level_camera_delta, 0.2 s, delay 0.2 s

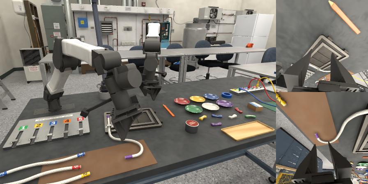R -53 331 468, 36 92 -13, -11 18 98, 38. L 62 315 775, -20 98 -7, 62 7 -78, 60. Camera 1266, 0 35 94, 100 0 0

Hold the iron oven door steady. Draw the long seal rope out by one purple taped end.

R516515477497487497500 L466515504495531502500
